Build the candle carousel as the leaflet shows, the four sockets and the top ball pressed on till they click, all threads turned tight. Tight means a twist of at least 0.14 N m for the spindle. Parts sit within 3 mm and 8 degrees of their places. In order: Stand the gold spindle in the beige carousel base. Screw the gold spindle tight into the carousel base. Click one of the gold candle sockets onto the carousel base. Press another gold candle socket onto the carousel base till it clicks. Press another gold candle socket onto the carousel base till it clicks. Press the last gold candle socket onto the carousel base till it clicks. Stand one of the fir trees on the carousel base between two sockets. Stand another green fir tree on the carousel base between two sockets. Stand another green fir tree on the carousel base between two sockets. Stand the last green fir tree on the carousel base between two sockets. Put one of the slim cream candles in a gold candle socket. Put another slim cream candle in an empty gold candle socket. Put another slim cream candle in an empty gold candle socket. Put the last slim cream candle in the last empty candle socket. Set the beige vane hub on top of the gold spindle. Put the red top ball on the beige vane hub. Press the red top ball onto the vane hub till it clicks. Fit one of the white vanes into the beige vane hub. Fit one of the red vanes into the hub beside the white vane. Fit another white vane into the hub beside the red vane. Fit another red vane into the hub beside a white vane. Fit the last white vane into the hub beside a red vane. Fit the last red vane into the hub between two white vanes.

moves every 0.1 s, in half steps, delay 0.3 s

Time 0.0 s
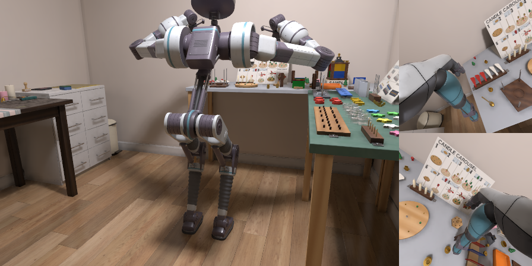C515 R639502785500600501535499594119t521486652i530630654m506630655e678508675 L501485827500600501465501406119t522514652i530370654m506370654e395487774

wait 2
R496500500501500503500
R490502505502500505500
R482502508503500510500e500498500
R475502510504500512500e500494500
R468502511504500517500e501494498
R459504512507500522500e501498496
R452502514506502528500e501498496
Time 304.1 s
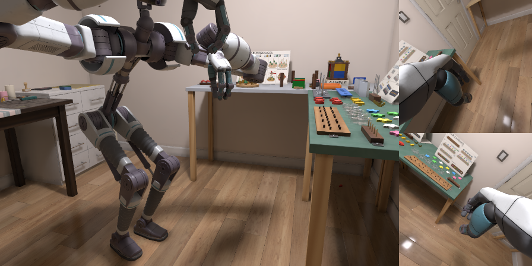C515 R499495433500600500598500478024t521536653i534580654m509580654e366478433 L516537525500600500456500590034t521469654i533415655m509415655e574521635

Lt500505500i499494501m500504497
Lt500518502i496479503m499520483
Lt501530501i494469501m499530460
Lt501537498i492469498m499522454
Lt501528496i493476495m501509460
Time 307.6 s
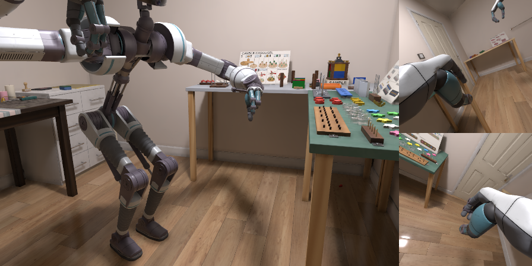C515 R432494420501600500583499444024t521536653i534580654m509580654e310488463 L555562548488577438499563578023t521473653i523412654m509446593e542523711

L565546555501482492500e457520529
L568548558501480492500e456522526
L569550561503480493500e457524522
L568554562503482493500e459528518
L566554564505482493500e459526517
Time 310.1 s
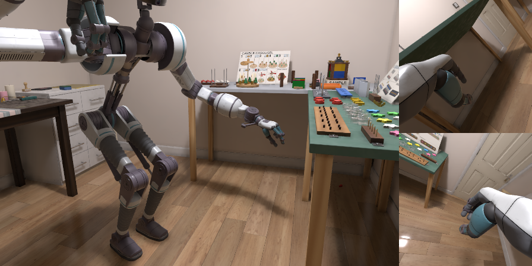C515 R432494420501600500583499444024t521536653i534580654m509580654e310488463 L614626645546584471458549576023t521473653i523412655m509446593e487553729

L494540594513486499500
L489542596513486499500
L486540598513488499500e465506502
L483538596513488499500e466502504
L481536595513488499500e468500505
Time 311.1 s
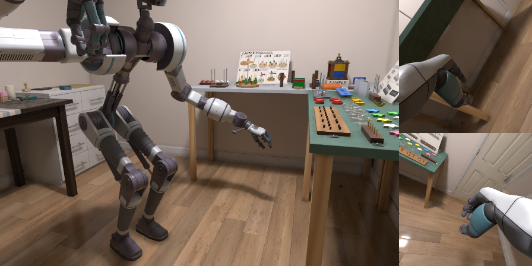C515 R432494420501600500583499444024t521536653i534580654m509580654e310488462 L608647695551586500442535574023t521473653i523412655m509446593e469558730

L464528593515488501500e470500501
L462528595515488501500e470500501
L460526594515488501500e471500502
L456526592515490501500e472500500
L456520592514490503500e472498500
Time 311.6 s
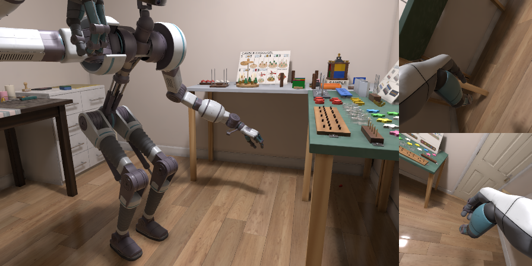C515 R432494420501600500583499444024t521536653i534580654m509580654e310488462 L600655720549586515434525571023t521473653i523412655m509446593e460559730

L451522590514490503500e472498500
L451520590514490503500e472498500
L447520589514490503500e472496500
L445518588514488503500
L443516587516490504500
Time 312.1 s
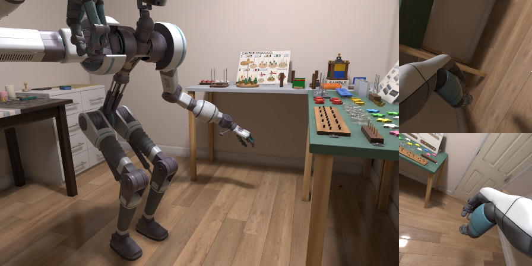C515 R432494420501600500583499444024t521536653i534580654m509580654e310488462 L588661745546584529428516567023t521473653i523412655m509446593e453559730

L441514587516490504500
L439512586513490505500e476492501
L437510585513490505500e477490504
L450506564511492504500
L473504532
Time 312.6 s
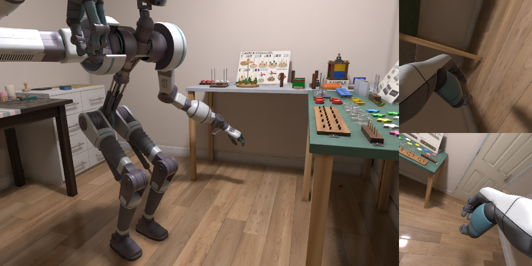C515 R432494420501600500583499444024t521536653i534580654m509580654e310488462 L574665768540581543422506562023t521473653i523412655m509446593e446560729

hold
hold
hold
hold
hold
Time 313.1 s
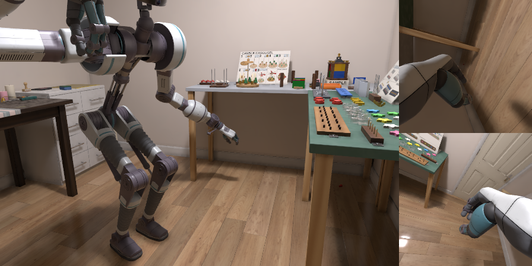C515 R432494420500600500583499444024t521536653i534580654m509580654e310488462 L565666779536579549419500559023t521473653i523412655m509446593e442559729

R498500499 L503500499
hold
hold
hold
R500502500
R500506500 L500504500e497512492
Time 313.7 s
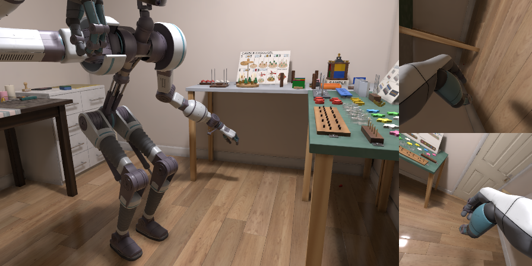C515 R432494420500600500583499444024t521536653i534580654m509580654e310488463 L566666779536579550419500559023t521473653i523412655m509446593e442558729

R500516500502500501500e496498505 L497514501e495534481
R500526500e495502507 L497524501e494552472
R501534498e495512507 L497534501502500501500e494562470
R501542498e495520509 L500542500e499570470
R501552498e492522510 L500550500e502574467
R500554500500500500500e491522512 L500552500e506572468
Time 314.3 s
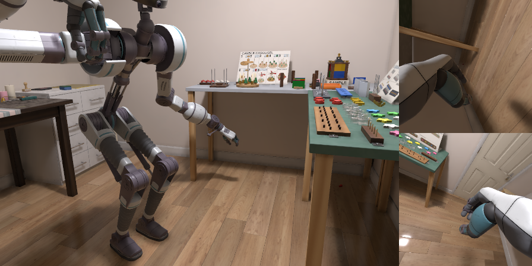C515 R432498420500600501583500444024t521536653i534580654m509580654e309488463 L565669779536579549419500559023t521473653i523412655m509446593e442564726

R500550500e494524510 L499550502e506566472
R500546500e497526507 L500546500e503558480
R500544500e497528507 L500544500e502554484
R500544500500500500500e499528508 L501542498e504554484
R500542500e500528506 L500542500e504552484
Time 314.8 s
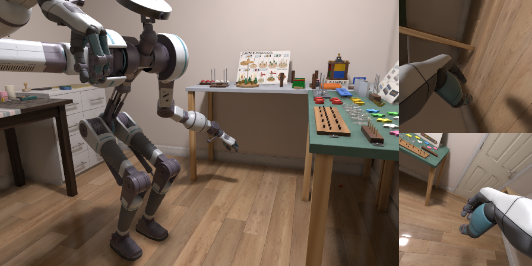C515 R432511420500600501583501444024t521536653i534580654m509580654e307494466 L565682780536579550419499559023t521473653i523412655m509446593e442582718

R500540500e500526506 L500540500e503550486
R501542498e499526508 L500542500e505552487
R501544498e499526508 L500542500e503552486
R500542500e498528510 L501542498e505552487
R500538500e500526511 L502540501e504550489
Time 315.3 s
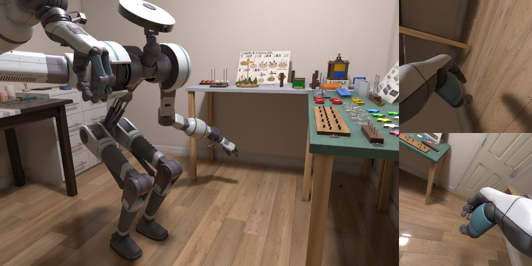C515 R432522420499600501583501444024t521536653i534580654m509580654e307501468 L565693779536579550419499559023t521473653i523412655m509446593e444596714

R500544500e499524513 L500546500e508554486
R500544500e499524513 L501546498e508554486
R500542500e499524513 L501542498e505550487
R500540500e499524513 L500540500e504548489
R499542502e499522515 L500542500e507550488
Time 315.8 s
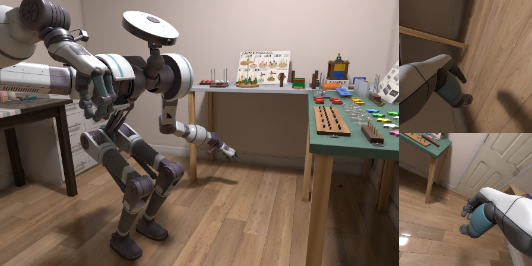C515 R432534420499600500583501444024t521536653i534580654m509580654e307508470 L565704779536579550419499559023t521473653i523412655m509446593e445609711

R499540502e498520516 L503544499e508550486
R498536499e501520515 L503540499e507550488
R498540499e500520517 L500542500e508550486
R498542499e500518517 L501542498e508550486
R499540502e499516519 L503544499e510550485
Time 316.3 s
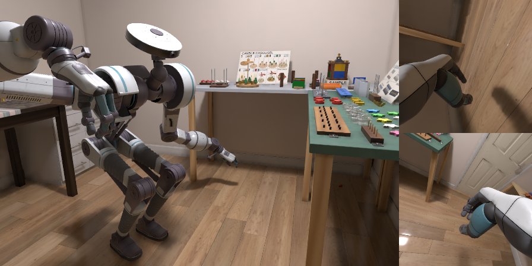C515 R432544420500600500583501444024t521536653i534580654m509580654e306514474 L566715779536579550419499559023t521473653i523412655m509446593e446622707

R499540502498500499500e499514519 L503542499e510548485
R499538502e499512519 L500538500e510544485
R497530501e500508517 L500532500e507538488
R498520499e501500515 L499522502e506530490
R500510500e503492510 L500514500498500499500
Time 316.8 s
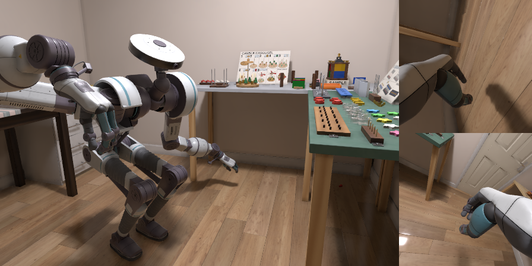C515 R432554420500600500583500444024t521536653i534580654m509580654e307518478 L566726779536579550419499559023t521473653i523412655m509446593e449635703

Re500490506
R500502500
hold
hold
hold
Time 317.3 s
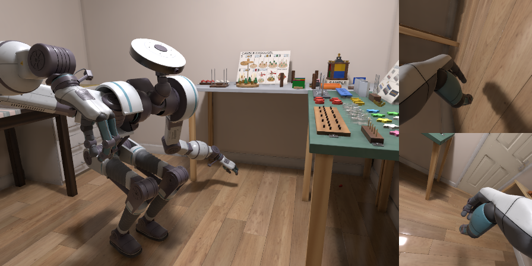C515 R432558420500600500583500444024t521536653i534580654m509580654e307518481 L566730779536579549419500559023t521473653i523412655m509446593e450641701

B500501499
B500503499
B501505498
B501507497
R500500500 B502510496
B502513495
B503515494
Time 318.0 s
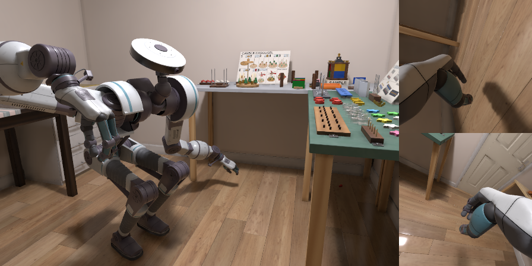C515 R432558421500600500583500444024t521536653i534580654m509580654e307518483 L567730779536579549419500559023t521473653i523412655m509446593e451641702

B503517493
B503520493
B503522492
B504524491
B504526490
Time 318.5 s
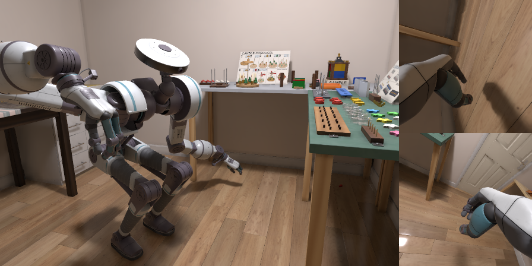C515 R433558425500600500582500443024t521536653i534580654m509580654e310518489 L575730780537579549420500561023t521473653i523412655m509446593e458641705

B505528490
B505530489
B505532488
B505533487
B506535487
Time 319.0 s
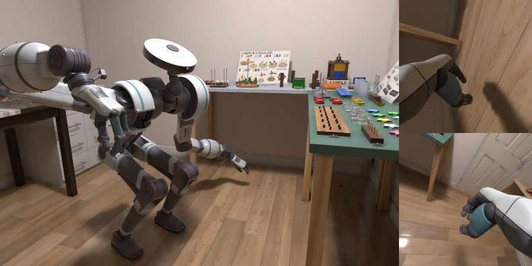C515 R437558432500600500580500440024t521536653i534580654m509580654e316518501 L590730783539579547422500563023t521473653i523412655m509446593e471641712

B506536486
B507538486
B507539485
B507540485
B507540484
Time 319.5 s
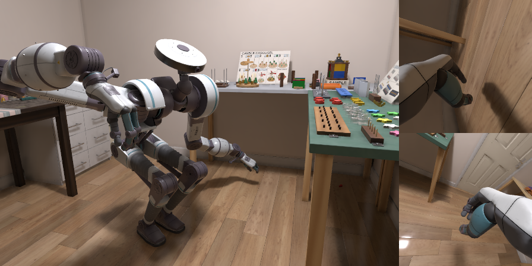C515 R442558443500600500577500436024t521536653i534580654m509580654e324518516 L611730786541579546425500567023t521473653i523412655m509446593e489641720

B507541484
B507542484
B507543484
B507543484
B507543484
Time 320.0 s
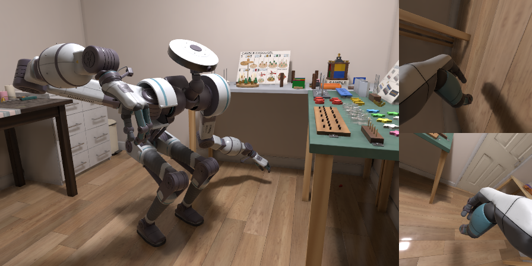C515 R449558455500600500573500432024t521536653i534580654m509580654e335518535 L637730788543579543429500571023t521473653i523412655m509446593e511641729

B507542484
B507542484
B507542484
B507542484
B507542484
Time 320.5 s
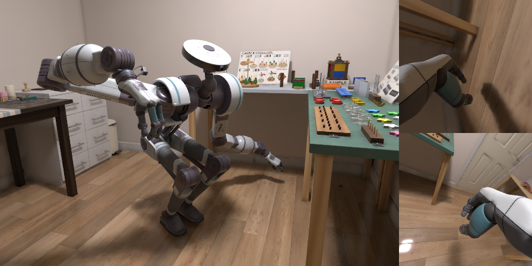C515 R457558467500600500570500428024t521536653i534580654m509580654e348518553 L664730789546579541433500574023t521473653i523412655m509446593e534641738

B507541484
B507540485
B507539485
B507538486
B506536486
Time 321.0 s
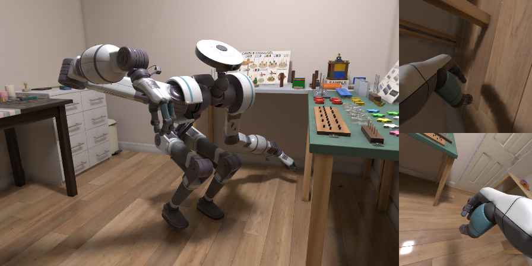C515 R465558479500600500565500424024t521536653i534580654m509580654e361518571 L690730789548579538438500578023t521473653i523412655m509446593e558641744

B506534487
B505533487
B505532488
B505530489
B505528489
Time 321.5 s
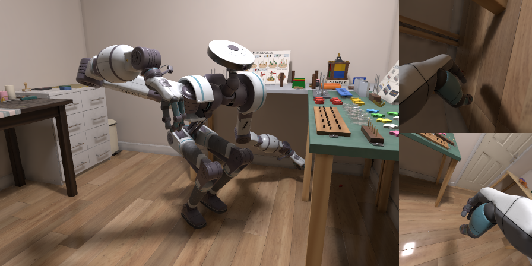C515 R473558488500600500561500421024t521536653i534580654m509580654e374518586 L713730787550579536442500581023t521473653i523412655m509446593e579641749

B504526490
B504524491
B504522492
B503520492
B503518493
